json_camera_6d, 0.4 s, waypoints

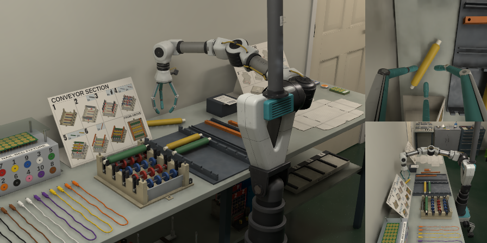R -90 -56 2550, 0 92 40, 24 39 -89, 53, tips 0 -33 199, 28 16 200, -28 16 199. Base. Camera 1033, 1 -92 -39
{"arm": {"position": [-0.090, -0.056, 2.550], "rotation": [0.971, -0.090, 0.221, 0.238, 0.386, -0.891], "gripper": 0.053, "thumb": [0.000, -0.033, 0.199], "index": [0.028, 0.016, 0.200], "middle": [-0.028, 0.016, 0.199]}, "base": [0.000, 0.000, 0.000]}

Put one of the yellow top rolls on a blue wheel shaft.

{"arm": {"position": [-0.091, -0.016, 2.567], "rotation": [0.969, -0.093, 0.227, 0.245, 0.384, -0.890], "gripper": 0.053, "thumb": [0.000, -0.033, 0.199], "index": [0.028, 0.016, 0.200], "middle": [-0.029, 0.016, 0.199]}, "base": [0.000, 0.000, 0.000]}
